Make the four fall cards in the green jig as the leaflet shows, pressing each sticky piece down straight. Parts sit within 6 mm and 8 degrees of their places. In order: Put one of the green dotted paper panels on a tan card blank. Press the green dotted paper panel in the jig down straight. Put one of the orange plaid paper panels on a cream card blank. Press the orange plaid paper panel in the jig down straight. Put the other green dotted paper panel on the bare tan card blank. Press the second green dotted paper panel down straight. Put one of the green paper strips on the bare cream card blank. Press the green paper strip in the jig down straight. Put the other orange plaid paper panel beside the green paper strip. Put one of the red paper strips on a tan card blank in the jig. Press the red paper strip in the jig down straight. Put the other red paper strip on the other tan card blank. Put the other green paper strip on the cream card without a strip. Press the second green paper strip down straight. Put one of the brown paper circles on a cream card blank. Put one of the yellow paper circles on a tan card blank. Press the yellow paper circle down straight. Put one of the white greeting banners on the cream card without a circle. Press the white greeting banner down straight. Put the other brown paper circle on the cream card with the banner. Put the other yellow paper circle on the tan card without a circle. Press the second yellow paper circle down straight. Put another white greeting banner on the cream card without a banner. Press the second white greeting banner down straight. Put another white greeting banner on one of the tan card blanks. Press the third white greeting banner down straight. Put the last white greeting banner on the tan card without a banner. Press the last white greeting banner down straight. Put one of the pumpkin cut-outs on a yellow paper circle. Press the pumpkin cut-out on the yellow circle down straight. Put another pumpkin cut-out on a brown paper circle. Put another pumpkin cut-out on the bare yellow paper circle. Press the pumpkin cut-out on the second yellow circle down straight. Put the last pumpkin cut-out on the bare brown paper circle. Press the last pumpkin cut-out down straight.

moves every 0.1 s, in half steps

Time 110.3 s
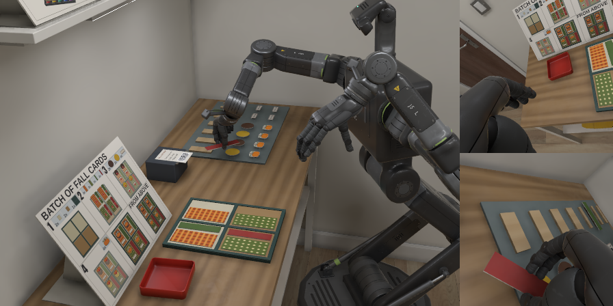C528 R483717667500600501461499592023t515525624i524563625m506564625r490542556l478542551e524649716 L547644515500600500599500516096t515512623i521394624m504394625r487393622l472396602e621651496

R492506379e471490386
R491506383e479496386
R495506386500498502500
R497506402
R497504427
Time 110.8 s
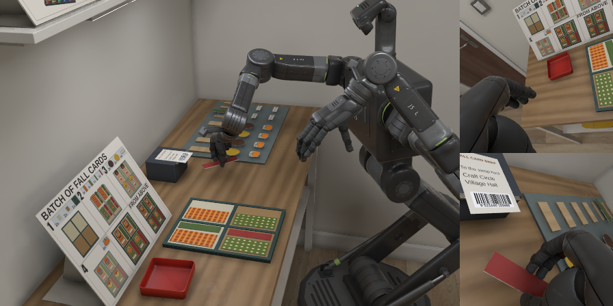C528 R481719640500600502460498592023t515525624i524563625m506564625r490542556l478542551e519649688 L547644515500600500599500516096t515512623i521394624m504394625r487393622l472396602e621650496

R499502455498500500500
hold
R500498498
hold
hold
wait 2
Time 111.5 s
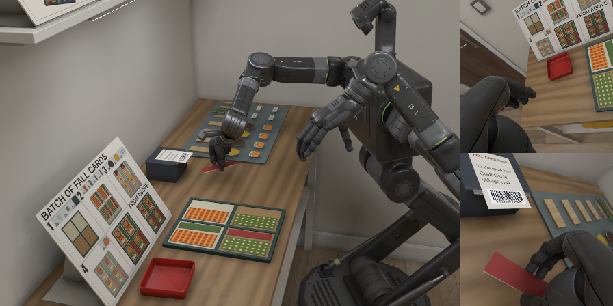C528 R481719636500600501460499592023t515525624i524563625m506564625r490542556l478542551e519651683 L547644515500600500599500516096t515512623i521394624m504394625r487393622l472396602e621650496

R501498504
R503498507
hold
hold
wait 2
B500503498
